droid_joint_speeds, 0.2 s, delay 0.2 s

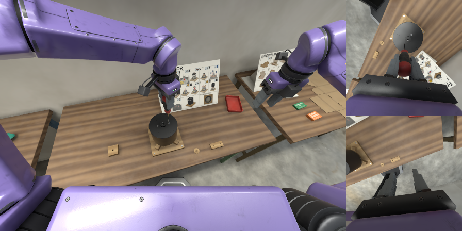R joints 111 79 91 118 52 138 -15, 406 -339 362, -1 0 -100, 7 -100 0, 46. L joints 149 11 48 104 126 77 164, 420 25 344, -1 -1 -100, 77 64 -1, 29. Torso joints 837. Base. Head 0 57. Camera 120 0 719, 54 0 -84, 0 -100 0

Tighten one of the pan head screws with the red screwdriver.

[0.00, -0.01, 0.00, 0.00, 0.00, 0.00, 0.00, 0.52, -0.23, 0.15, 0.22, -0.04, -0.37, 0.21, -1.78, 1.00, -0.001, 0.000, 0.000, 0.00, 0.00, 0.00]
